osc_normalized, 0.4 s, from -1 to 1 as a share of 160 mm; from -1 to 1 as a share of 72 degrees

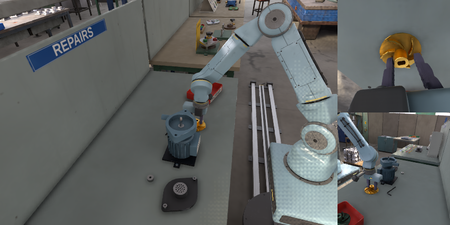R 497 -106 28, 0 2 -100, 100 -7 0, 38. Camera 388 629 648, 26 -75 -61, -96 -29 -6

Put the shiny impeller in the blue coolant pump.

[0.000, 0.000, 0.000, 0.000, 0.000, -0.007, 0.68]
